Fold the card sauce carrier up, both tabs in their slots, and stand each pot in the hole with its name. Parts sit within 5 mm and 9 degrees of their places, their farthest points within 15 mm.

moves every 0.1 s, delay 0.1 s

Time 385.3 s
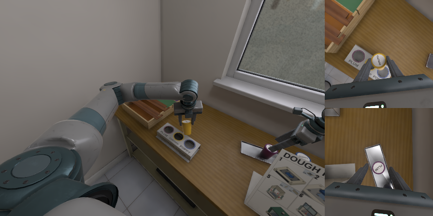C539 R640639341484596522580500560078e648562241 L533632372512595528599489496055e443580370

L484494492521508502500
L485493492521508502500
L485493492521508502500
L487497492519507502500
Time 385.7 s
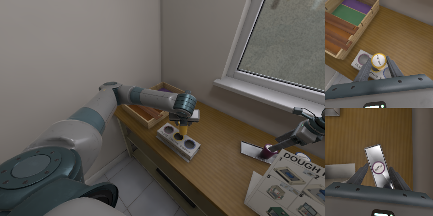C539 R640639341484596522580500560078e648562241 L528630370514586550598494484055e442580370

L488503492517506502500
L492511494511504502500e503511497
L495515496506502501500e501510497
L498512498e501506498
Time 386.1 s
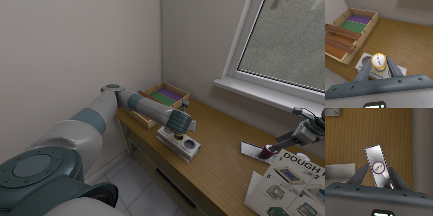C539 R640639341484596522580500560078e648562241 L524633368516575564597500476055e442584370

L499506499501500500500e500503499
Le500501500
hold
hold
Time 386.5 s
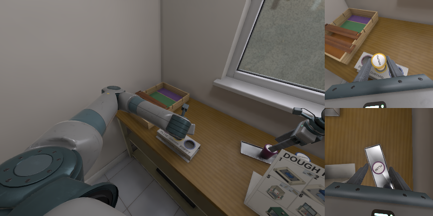C539 R640639341484596522580500560078e648562241 L524635368516574565597500476055e442585369

L499508499
L499517498
L499527498
L500529499e498515495
L499527499e498513496
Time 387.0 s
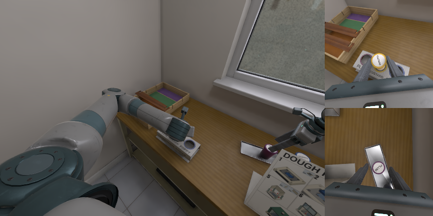C539 R640639341484596522580500560078e647562241 L524641368515575565597500476055e441590368

L499522499e498509497
L499516499
L499511499
L500506499
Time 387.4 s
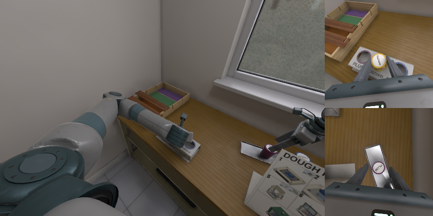C539 R640639341484596522580500560078e647562241 L524649368515574565597500476055e441592367

hold
hold
hold
L500499500500500500500
